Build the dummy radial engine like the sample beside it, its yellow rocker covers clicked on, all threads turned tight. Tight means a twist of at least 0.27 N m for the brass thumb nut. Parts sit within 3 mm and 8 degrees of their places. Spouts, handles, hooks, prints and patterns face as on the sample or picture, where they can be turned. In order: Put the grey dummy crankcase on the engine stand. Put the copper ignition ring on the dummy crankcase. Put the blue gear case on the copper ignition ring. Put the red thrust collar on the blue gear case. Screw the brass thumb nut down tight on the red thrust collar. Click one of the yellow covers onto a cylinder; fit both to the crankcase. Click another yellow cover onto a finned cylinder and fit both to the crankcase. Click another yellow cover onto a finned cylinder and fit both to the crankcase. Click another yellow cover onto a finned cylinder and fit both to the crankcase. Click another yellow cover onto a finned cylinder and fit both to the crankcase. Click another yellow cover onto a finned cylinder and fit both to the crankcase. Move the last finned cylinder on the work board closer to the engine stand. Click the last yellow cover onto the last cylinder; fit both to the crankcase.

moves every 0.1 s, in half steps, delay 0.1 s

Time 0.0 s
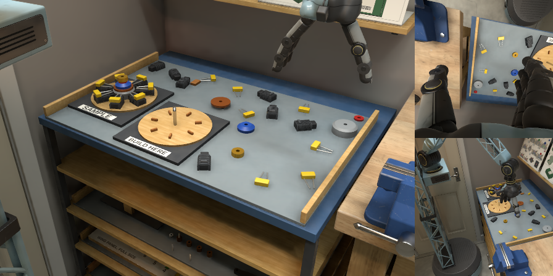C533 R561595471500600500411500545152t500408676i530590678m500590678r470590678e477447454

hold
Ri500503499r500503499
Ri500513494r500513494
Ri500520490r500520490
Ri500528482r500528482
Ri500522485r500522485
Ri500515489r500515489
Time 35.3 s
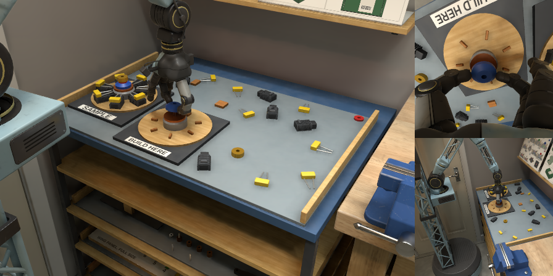C533 R474656538500600500444500583048t500463660i530600674m500534663r470600674e437484502

hold
R500510500
R500518500
R500524500
R500524500
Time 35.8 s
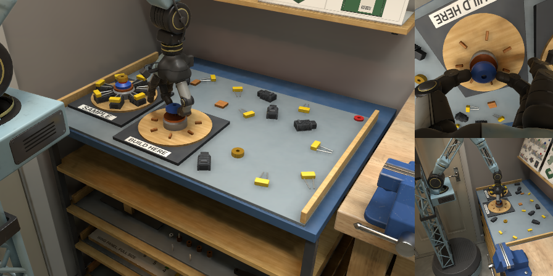C533 R474659538500600500444500583048t500463660i530600674m500534663r470600674e438486503

R500518500
R500510500
R500506500
hold
R500504500
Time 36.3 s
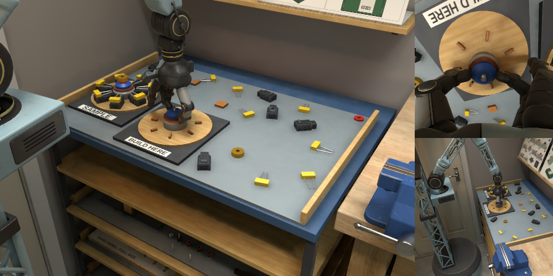C533 R474662538500600500444500583049t500462660i530600674m500534662r470600674e440487505

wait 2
Rt500501500m500498500
R500502500t500500501m500499500
Rt500499501m500501501
Rt500499501m500501502
R500502500t500499502m500501503
R500500500m500501503
R500494500
R500486500t500498503
R500474500t500494507m500503506
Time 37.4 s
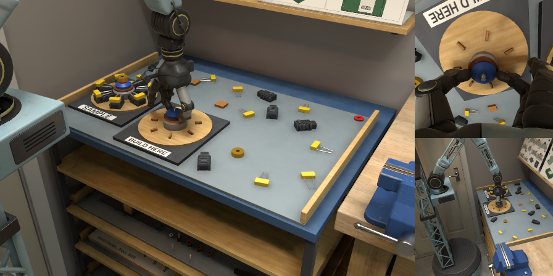C533 R474661538500600500444500583052t500461662i530600674m500536666r470600674e439487504

R499464498t500491512i500512493m500508511r500512493
R502466499t500489511i500516490m500510510r500516490
R504474500t500490507i500516490m500511506r500516489
R519486505502500499500i500512491m500507503r500514490
R537494508i500509493r500510492
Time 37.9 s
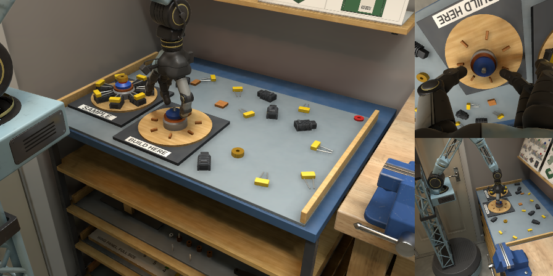C533 R475654538500600500444500583077t500448676i530615664m500548677r470616664e436482500

R562500510504500495500i500508494
R584502516506500494500r500502498
R596502517508500493500r500504496
R604504520509500492500
R605506521509500492500
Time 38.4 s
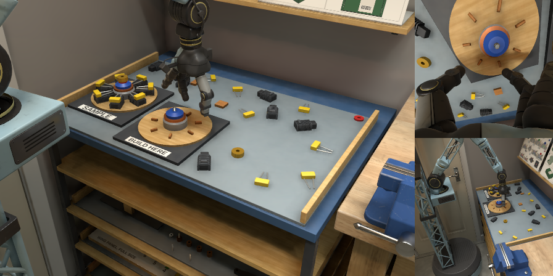C533 R494654542504600505444499583082t500446676i530625657m500551678r470621660e446487498

R607506520508500490500r500503497e546532496
R607506520508500490500e545532497
R606506519508500490500e547534493
R607506520509500492500r500503497e552536490
R606506519509500492500
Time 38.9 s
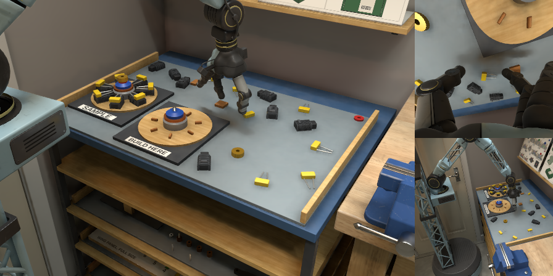C533 R522655547511599511444497583082t500446676i530625657m500551678r470620661e459496497

R605506521511500491500
R605506521510500489500r500503497
R607506520508500490500
R605506521508500490500r500503497
R605506521511500491500r500506494
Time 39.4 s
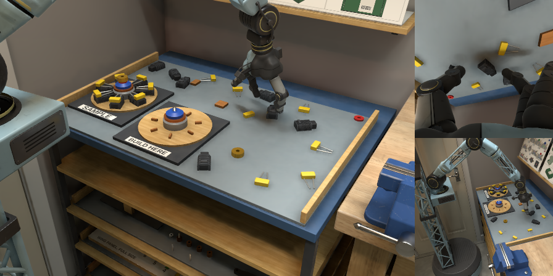C533 R549657552517597518443495582082t500446676i530625657m500551678r470618663e472508494

R606506519510500489500
R607506520508500490500
R605506524508500490500
R607506520510500489500
R606506519510500489500
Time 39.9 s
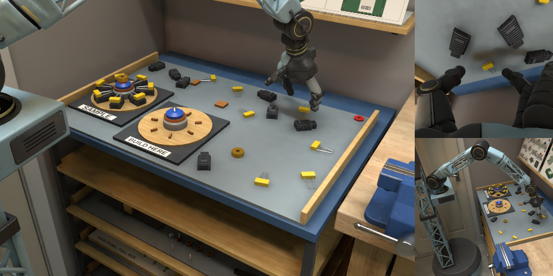C533 R577658558524594525443493582082t500446676i530625657m500551678r470619662e485524491

R606508519509500492500
R604508522509498492500e539584495
R595506518508498490500
R577504517508500490500
R552502513
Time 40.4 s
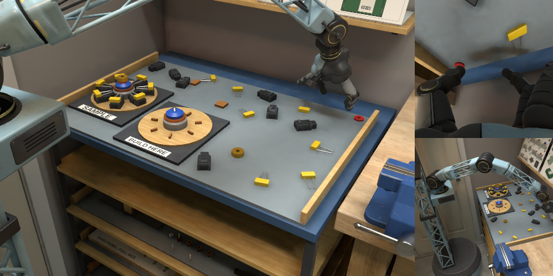C533 R603660562530590531442491581082t500446676i530625657m500551678r470619662e495544490

R530502508504500495500
R515500505
hold
hold
hold
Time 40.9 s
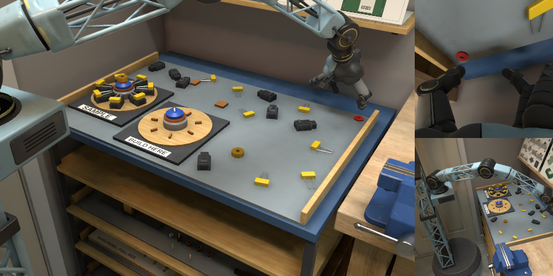C533 R609660564532589533442491581082t500446676i530625657m500551678r470619662e496548490

hold
R500512500
R500526500
R500536500
R500532500
R500524500
